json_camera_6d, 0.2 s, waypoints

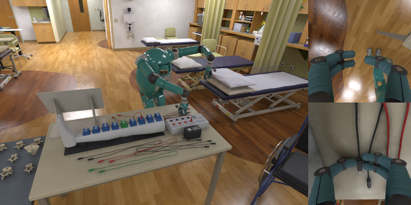R 263 125 1652, -1 86 51, -38 -47 79, 11, tips 0 -15 129, 12 13 130, -12 14 130. L 572 -252 1935, -2 87 49, -74 32 -59, 18, tips 0 18 129, 12 -17 131, -12 -17 131. Base. Camera 912, 2 -87 -49
{"right": {"position": [0.263, 0.125, 1.652], "rotation": [-0.924, 0.182, -0.335, -0.381, -0.472, 0.795], "gripper": 0.011, "thumb": [0.000, -0.015, 0.129], "index": [0.012, 0.013, 0.130], "middle": [-0.012, 0.014, 0.130]}, "left": {"position": [0.572, -0.252, 1.935], "rotation": [0.672, 0.372, -0.641, -0.741, 0.316, -0.593], "gripper": 0.018, "thumb": [0.000, 0.018, 0.129], "index": [0.012, -0.017, 0.131], "middle": [-0.012, -0.017, 0.131]}, "base": [0.000, 0.000, 0.000]}

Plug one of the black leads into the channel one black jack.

{"right": {"position": [0.262, 0.126, 1.651], "rotation": [-0.925, 0.179, -0.336, -0.380, -0.471, 0.796], "gripper": 0.004, "thumb": [0.000, -0.012, 0.129], "index": [0.012, 0.008, 0.130], "middle": [-0.012, 0.010, 0.130]}, "left": {"position": [0.572, -0.253, 1.935], "rotation": [0.672, 0.371, -0.641, -0.741, 0.317, -0.592], "gripper": 0.019, "thumb": [0.000, 0.018, 0.129], "index": [0.012, -0.017, 0.131], "middle": [-0.012, -0.017, 0.131]}, "base": [0.000, 0.000, 0.000]}
